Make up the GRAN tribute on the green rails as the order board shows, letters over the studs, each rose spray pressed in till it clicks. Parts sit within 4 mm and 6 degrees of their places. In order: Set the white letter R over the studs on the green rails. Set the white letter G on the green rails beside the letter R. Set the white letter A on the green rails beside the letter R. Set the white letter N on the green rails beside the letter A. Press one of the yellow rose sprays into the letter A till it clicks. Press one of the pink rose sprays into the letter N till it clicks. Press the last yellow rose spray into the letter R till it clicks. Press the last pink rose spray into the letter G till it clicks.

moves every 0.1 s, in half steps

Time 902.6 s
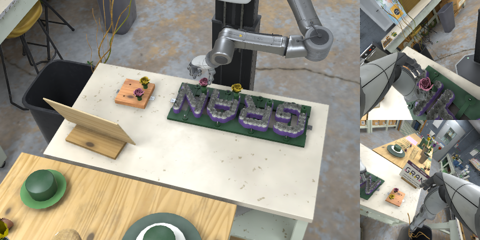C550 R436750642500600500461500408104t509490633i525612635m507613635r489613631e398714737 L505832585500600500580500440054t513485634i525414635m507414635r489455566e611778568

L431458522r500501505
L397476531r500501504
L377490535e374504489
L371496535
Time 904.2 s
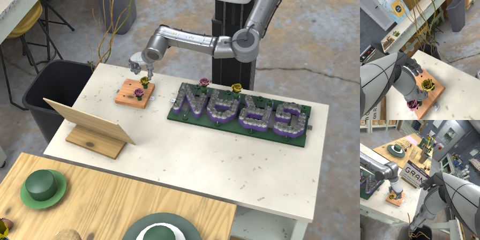C550 R436750642500600500461500408104t509490633i525612635m507613635r489613631e398713737 L442840602500600500580500439054t513484634i525414636m507415635r489456571e548784577

L502500502
L504512500
L504526500
L504532500
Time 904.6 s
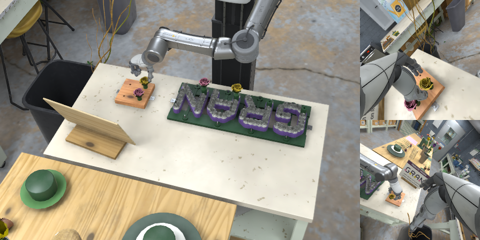C550 R436750642500600500461500408104t509490633i525612635m507613635r489613631e398713737 L442844602500600500579500439054t513484634i525414636m507415635r489456571e548786577

L502532502
L502530502
L504524502
L504512502
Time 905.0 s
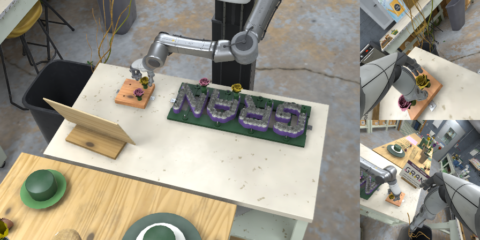C550 R436750642500600500461500408104t509490633i525612635m507613635r489613631e398713737 L442850602500600500580500439054t513484634i525414636m507415635r489456571e547789579

hold
hold
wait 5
Lt501496500i500504500m500503500
Lt501493500i500507500m500507500
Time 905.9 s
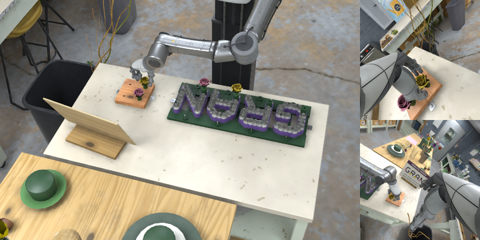C550 R436750642500600500461500408104t509490633i525612635m507613635r489613631e398713737 L442850602500600500580500439050t513482634i525416636m507416635r489456571e548789579

Lt502490500i500510500m500510500
Lt502490500m500510500
Lt500495499i500502499m500502499r500500499
Lt501486497i500505499m500504498r500500497
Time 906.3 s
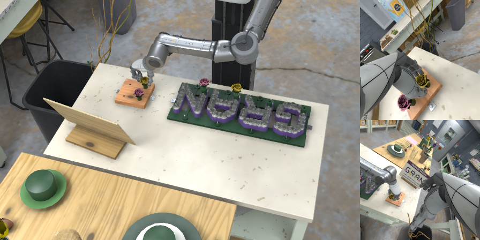C550 R436750642500600500461500408104t509490633i525612635m507613635r489613631e398713737 L442850602500600500580500439039t514477634i525422635m507422635r489456571e548789579

Lt502477494i499510497m500509496
Lt502478494m500511496r500500497
L502490502t502477494i498513497m499513496r500500497
L502474502t502477494r500500497
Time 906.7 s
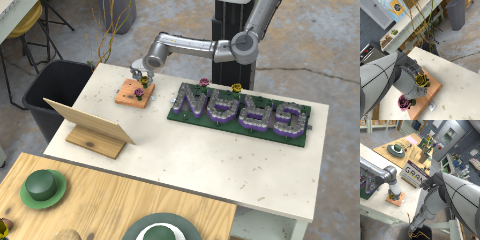C550 R436750642500600500461500408104t509490633i525612635m507613635r489613631e398713737 L442849602500600500580500439037t514475634i526423635m506423635r489456566e548789579

L502454502t502477494r500500497e498472488
L502432502t502477494r500499497e498462484
L504412500t502477494r500499497e498452480
L508390498t501477494r500499497e499444478
